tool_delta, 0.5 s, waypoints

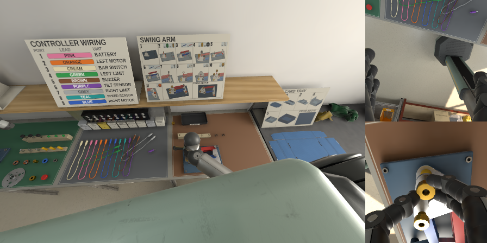R 43 752 247, 0 100 0, -1 0 100, 15, tips 0 -17 144, 23 9 145, 0 16 146, -23 81 144. L -486 236 134, 0 100 0, 97 0 23, 126, tips 0 76 145, 23 -74 147, 0 -74 147, -23 -74 147. Base. Head -13 56. Camera 1638, 0 83 56, 100 0 0

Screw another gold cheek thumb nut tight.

R504494500501500626485t500523488i500484492m500481492r500500500 L500500500 B500500500 E501500
